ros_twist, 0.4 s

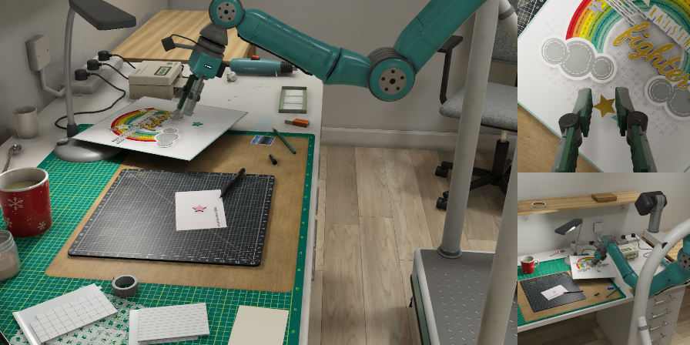R 1028 124 839, 39 19 -90, 43 -90 -1, 25. Camera 712 1449 1344, 10 -89 -45, -99 -11 0

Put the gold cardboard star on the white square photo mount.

twist: {linear: {x: 0.117, y: -0.187, z: 0.005}, angular: {x: -0.01, y: 0.00, z: -0.26}}
gripper: {position: 0.024}
